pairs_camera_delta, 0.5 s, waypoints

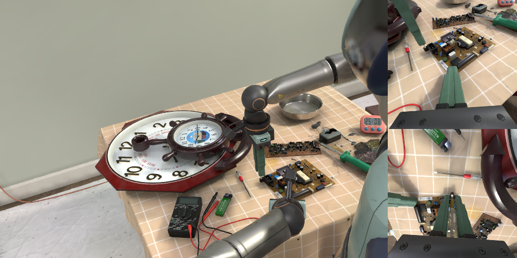R 186 114 1041, 15 83 53, -24 -49 84, 12. L 246 187 973, 25 1 97, 97 -1 -25, 0. Camera 1247, -14 -83 -53

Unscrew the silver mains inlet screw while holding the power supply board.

R: position x=+1 y=-1 z=+2 rotation rx=+9.9 ry=+56.8 rz=+36.5 grip=-12 | L: position x=+0 y=+6 z=+3 rotation rx=-0.9 ry=-0.1 rz=+0.1
